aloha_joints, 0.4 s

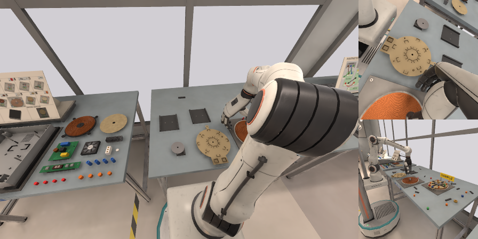R joints 34 6 106 -17 84 -136, 430 -270 89, -13 -48 -87, 22 84 -50, 71, tips 21 20 177, 30 112 178, 5 113 178, -18 113 172, -39 116 155. Torso joints 424. Base. Head -8 47. Camera 21 145 631, 68 -10 -73, -14 -99 0
[0.592, 0.113, 1.844, -0.293, 1.458, -2.365, 0.52, 0.021, 0.020, 0.177, 0.030, 0.112, 0.178, 0.005, 0.113, 0.178, -0.018, 0.113, 0.172, -0.039, 0.116, 0.155, 0.424, 0.000, 0.000, 0.000, -0.140, 0.819]

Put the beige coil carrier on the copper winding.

[0.592, 0.112, 1.845, -0.293, 1.458, -2.365, 0.52, 0.021, 0.020, 0.177, 0.030, 0.113, 0.178, 0.005, 0.113, 0.178, -0.018, 0.113, 0.172, -0.039, 0.116, 0.155, 0.424, -0.044, -0.028, 0.139, -0.138, 0.820]
